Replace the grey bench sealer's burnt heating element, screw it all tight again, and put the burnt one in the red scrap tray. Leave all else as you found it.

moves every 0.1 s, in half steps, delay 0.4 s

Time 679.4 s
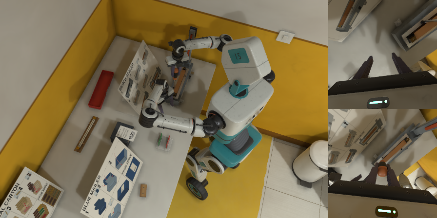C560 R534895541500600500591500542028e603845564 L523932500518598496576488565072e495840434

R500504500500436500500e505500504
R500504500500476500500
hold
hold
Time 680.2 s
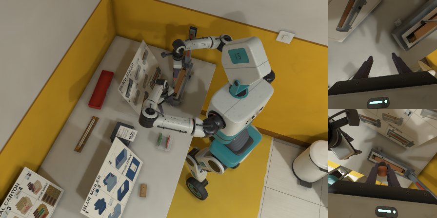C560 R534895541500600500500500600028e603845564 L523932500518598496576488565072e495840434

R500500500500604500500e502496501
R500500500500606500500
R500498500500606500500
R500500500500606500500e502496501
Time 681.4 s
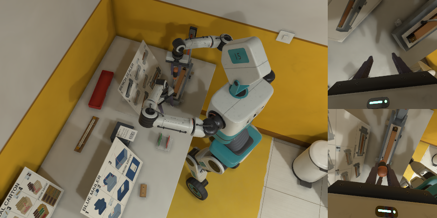C560 R534894541500600500596500472028e603844564 L523932500518598496576488565072e495840434

R500498500500606500500
R500500500498606499500e499490497
R500500500498606499500
R502498501500606500500
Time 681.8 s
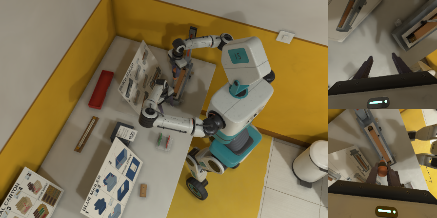C560 R534894541500600500555500416028e604843564 L523932500518598496576488564072e495840434

R500498500500606500500
R500500500500606500500
R500500500500606500500e504494501
R500500500500606500500
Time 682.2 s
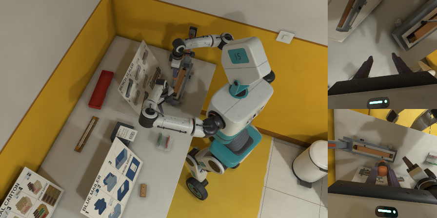C560 R534894541500600500468500405028e604841564 L523932500518598496576488565072e495840433

R500498500500608500500
R501502498500600500500e503490499
R500506500500562500500
R500510500500514500500
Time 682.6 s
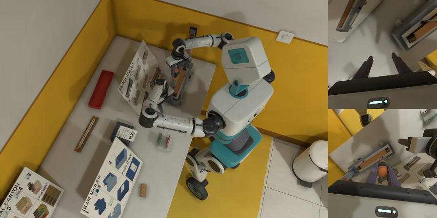C560 R534894541500600500414500449028e604841564 L523932500518598496576488564072e495840433

R500508500500458500500
R500504500500414500500
R500502500500396500500
R500502500500394500500
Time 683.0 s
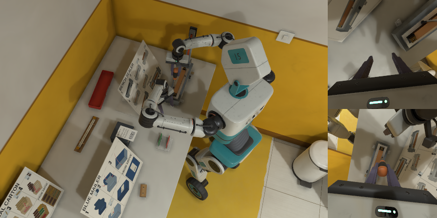C560 R534895541500600500401500514028e604839564 L523932500518598496576488565072e495840433

R500502500500394500500e503504503
R500502500500394500500
R499502502500394500500
R499504502500394500500e496502499
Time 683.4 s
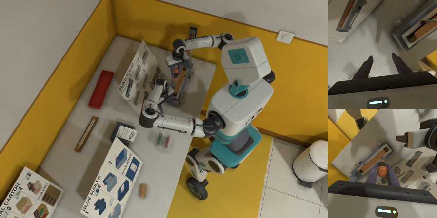C560 R534895541500600500412500453028e604841564 L523932500518598496576488564072e495840433

R500502500500394500500
R500502500500394500500
R498502499500394500500
R498504499500394500500e498502499
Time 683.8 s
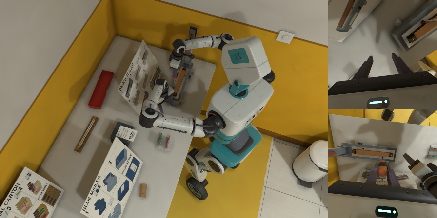C560 R534895541500600500473500404028e604843565 L523932500518598496576488565072e495840433

R500502500500392500500
R500502500500392500500
R500502500500394500500
R500504500500394500500e500500500
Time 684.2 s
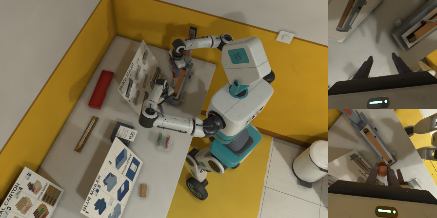C560 R534895541500600500551500414028e604844564 L523932500518598496576488564072e495840433

R500502500500394500500
R500502500500394500500
R500502500500394500500
R500504500500394500500e503504503
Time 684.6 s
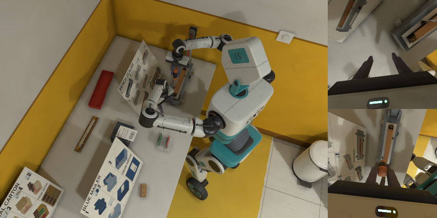C560 R534895541500600500597500478028e603844564 L523932500518598496576488565072e495840434

R500504500500394500500
R499502502500394500500
R499504502500394500500
R500504500500402500500e500496500
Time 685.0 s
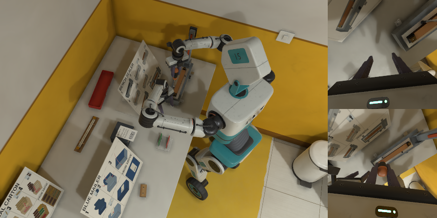C560 R534895541500600500584500555028e603845564 L523932500518598496576488564072e495840433

R500504500500438500500
hold
hold
hold
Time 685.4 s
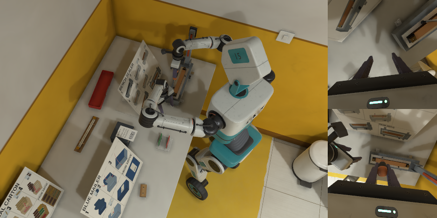C560 R534895541500600500519500598028e603846564 L523932500518598496576488565072e495840434

R500496500
R500490500500508500500
R500490500500546500500
R500496500500586500500
R500500500500602500500
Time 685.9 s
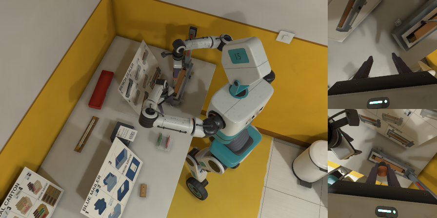C560 R534895541500600500500500600028e604845564 L523932500518598496576488564072e495840434

R500500500500604500500
R500498500500606500500e504494501
R500498500500606500500
R500500500500606500500
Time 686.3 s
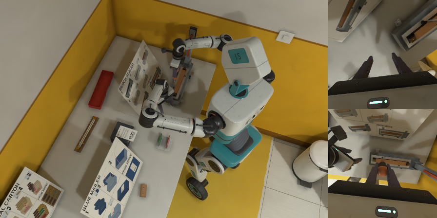C560 R534894541500600500543500590028e603844564 L523932500518598496576488565072e495840433

R500500500500606500500e502496501
R500500500500606500500
R500498500500608500500
R500500500500608500500e499490497
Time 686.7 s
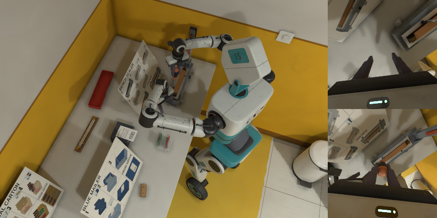C560 R534894541500600500595500532028e604844564 L523932500518598496576488565072e495840433

R500500500500606500500
R499498502500606500500
R500500500498606499500
R500500500500606500500
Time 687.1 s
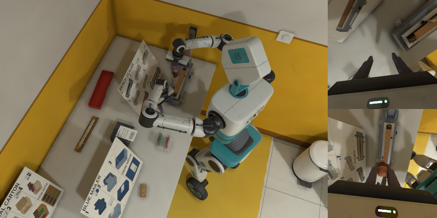C560 R534894541500600500588500453028e604843564 L523932500518598496576488565072e495840434

R500500500500606500500e504492501
R501500498500606500500
R500500500500606500500
R500498500500606500500e503490499
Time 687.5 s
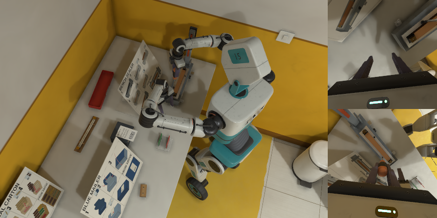C560 R534894541500600500527500404028e604842564 L523932500518598496576488564072e495840433

R500498500500606500500
R500498500500606500500
R500500500500606500500
R500500500499606502500
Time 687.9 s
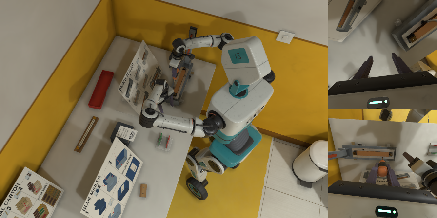C560 R534894541500600500449500414028e604841564 L523932500518598496576488565072e495840434

R500502500499598502500e505492504
R502506501500562500500
R500510500500514500500
R500510500500458500500
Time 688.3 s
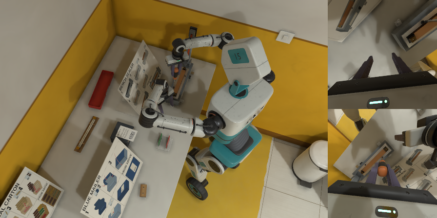C560 R534894541500600500403500477028e604840564 L523932500518598496576488564072e495840433

R500504500500416500500
R500504500500396500500
R500504500500392500500e498502499
R500504500500392500500
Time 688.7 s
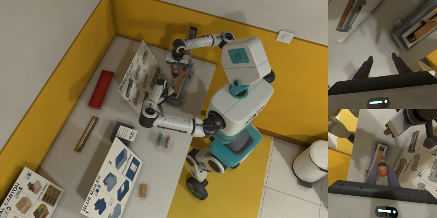C560 R534895541500600500400500508028e605839564 L523932500518598496576488565072e495840434

R500504500500392500500
R500504500500392500500
R498504499501392498500e497504497
R498504499501392498500
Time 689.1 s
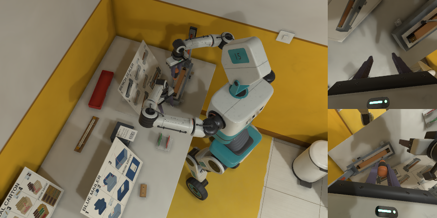C560 R534895541500600500422500437028e605841564 L523933500518598496576489564072e495840434

R500504500500392500500
R500504500500392500500
R499504502500392500500e498500499
R500504500500392500500
